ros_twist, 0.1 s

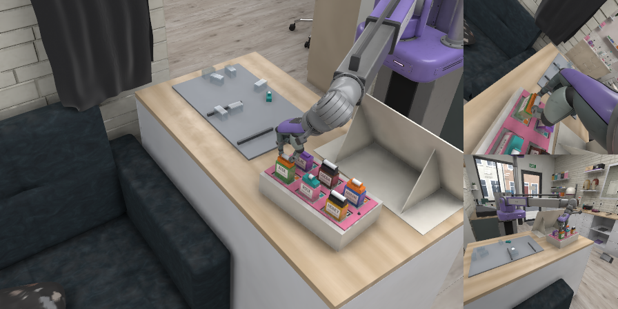R 771 258 1033, -1 0 -100, 10 -100 0, 5, tips 16 30 121, 17 66 123, 7 33 70, -8 29 64, -17 31 56. Base. Camera 1453 959 1869, -44 -61 -65, -82 58 1

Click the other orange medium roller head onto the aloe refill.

twist: {linear: {x: 0.002, y: 0.001, z: -0.037}, angular: {x: 0.00, y: 0.00, z: 0.00}}
gripper: {position: 0.000}
thumb: {thumb_x: 0.000, thumb_y: 0.000, thumb_z: 0.000}
index: {index_x: 0.000, index_y: 0.000, index_z: 0.000}
middle: {middle_x: 0.000, middle_y: 0.000, middle_z: 0.000}
ring: {ring_x: 0.000, ring_y: 0.000, ring_z: 0.000}
little: {little_x: 0.000, little_y: 0.000, little_z: 0.000}
cmd_vel: {linear: {x: 0.000, y: 0.000}, angular: {z: 0.00}}
